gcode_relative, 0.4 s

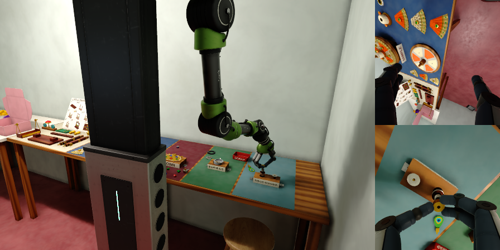R 473 -418 883, 0 0 -100, -60 80 0, 9, tips 0 -14 129, 12 12 130, -12 13 130. L 282 427 1048, 33 34 -88, -94 6 -33, 126, tips 0 75 145, 12 -74 147, -12 -74 147. Base. Camera -689 -453 1441, 89 36 -29, 38 -93 0

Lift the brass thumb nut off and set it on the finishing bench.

T1 G91 G1 X-3.5 Y-4.1 Z10.2 A0.0 B0.0 C0.0 S6.6
T1 M100 (thumb) 0.0 -1.1 1.4
